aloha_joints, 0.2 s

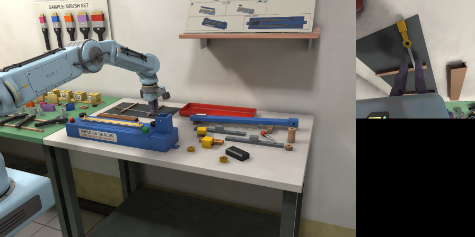R joints 2 75 -6 38 -15 74 -110, 788 -50 25, 7 -1 -100, -99 11 -7, 16. Torso joints 527. Base. Camera -286 -693 454, 84 41 -35, 42 -90 -5
[0.038, 1.310, -0.100, 0.660, -0.261, 1.296, -1.926, 0.23, 0.527, 0.000, 0.000, 0.000]

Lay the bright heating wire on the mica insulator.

[0.038, 1.321, -0.100, 0.646, -0.262, 1.298, -1.925, 0.23, 0.527, 0.000, 0.000, 0.000]
